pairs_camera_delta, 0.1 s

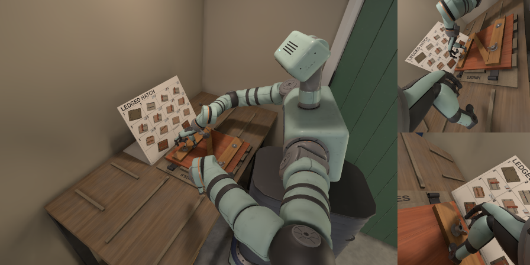R -61 64 990, -3 79 61, -99 -9 7, 41, tips 13 3 98, 13 77 99, 6 36 63. L -7 185 738, -1 80 60, 38 56 -74, 27, tips 13 -12 91, 13 -67 91, 6 -37 62. Base. Camera 713, 1 -80 -60

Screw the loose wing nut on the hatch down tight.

R: position x=+9 y=+1 z=-1 rotation rx=-0.2 ry=+0.2 rz=-0.3 grip=+5 thumb thumb_x=+0 thumb_y=-4 thumb_z=+4 index index_x=+0 index_y=+4 index_z=+4 middle middle_x=+0 middle_y=+0 middle_z=+0 | L: position x=+0 y=+0 z=+0 grip=-1 thumb thumb_x=+1 thumb_y=+0 thumb_z=+0 index index_x=+0 index_y=+0 index_z=+0 middle middle_x=+0 middle_y=+0 middle_z=+0 | base forward=+0 left=+0 turn_left=+0.0
